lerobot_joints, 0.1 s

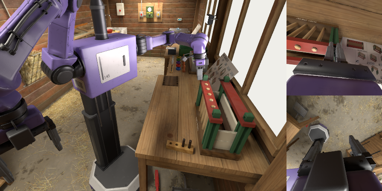R joints 158 -13 -49 115 48 -73 -38, 366 -459 328, 0 0 -100, 0 -100 0, 94. L joints 96 89 90 123 49 111 -155, 428 395 242, 15 9 -98, -47 88 0, 11. Torso joints 834. Base. Camera 710 -461 638, -55 64 -53, 76 65 -2
{"right_j1.pos": 158.5, "right_j2.pos": -12.9, "right_j3.pos": -48.5, "right_j4.pos": 115.2, "right_j5.pos": 48.2, "right_j6.pos": -73.2, "right_j7.pos": -38.3, "right_grip.pos": 100, "left_j1.pos": 96.4, "left_j2.pos": 89.4, "left_j3.pos": 90.3, "left_j4.pos": 122.7, "left_j5.pos": 48.6, "left_j6.pos": 110.8, "left_j7.pos": -154.6, "left_grip.pos": 11, "t1.pos": 833.8, "forward.pos": 0.0, "left.pos": 0.0, "turn_left.pos": 0.0}

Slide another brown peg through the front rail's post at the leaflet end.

{"right_j1.pos": 158.5, "right_j2.pos": -12.9, "right_j3.pos": -48.5, "right_j4.pos": 115.2, "right_j5.pos": 48.2, "right_j6.pos": -73.2, "right_j7.pos": -38.3, "right_grip.pos": 100, "left_j1.pos": 96.4, "left_j2.pos": 89.4, "left_j3.pos": 90.3, "left_j4.pos": 122.4, "left_j5.pos": 48.7, "left_j6.pos": 110.7, "left_j7.pos": -154.9, "left_grip.pos": 0, "t1.pos": 833.9, "forward.pos": 0.0, "left.pos": 0.0, "turn_left.pos": 0.0}
